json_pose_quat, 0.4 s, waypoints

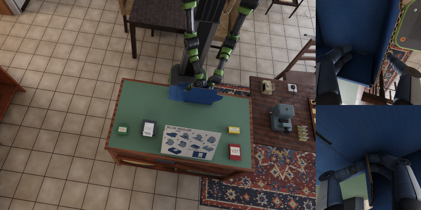R 552 -85 3, 32 -4 -95, 42 90 10, 0, tips 0 -11 123, 12 4 128, -12 2 129. L 454 94 34, 18 -2 -98, -98 -5 -17, 74, tips 0 46 145, 12 -44 147, -12 -45 146. Base. Camera 1498 -375 1797, -43 1 -90, -9 99 5
{"right": {"position": [0.552, -0.085, 0.003], "rotation": [0.164, 0.222, 0.961, 0.016], "gripper": 0.000, "thumb": [0.000, -0.011, 0.123], "index": [0.012, 0.004, 0.128], "middle": [-0.012, 0.002, 0.129]}, "left": {"position": [0.454, 0.094, 0.034], "rotation": [0.054, -0.720, 0.689, -0.071], "gripper": 0.074, "thumb": [0.000, 0.046, 0.145], "index": [0.012, -0.044, 0.147], "middle": [-0.012, -0.045, 0.146]}, "base": [0.000, 0.000, 0.000]}

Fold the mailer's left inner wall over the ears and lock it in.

{"right": {"position": [0.544, -0.091, -0.011], "rotation": [0.159, 0.218, 0.963, 0.008], "thumb": [0.000, 0.002, 0.117], "index": [0.012, -0.012, 0.121], "middle": [-0.012, -0.011, 0.122]}, "left": {"position": [0.453, 0.114, 0.034], "rotation": [0.084, -0.602, 0.793, -0.038], "gripper": 0.079, "index": [0.012, -0.045, 0.147], "middle": [-0.012, -0.055, 0.146]}}
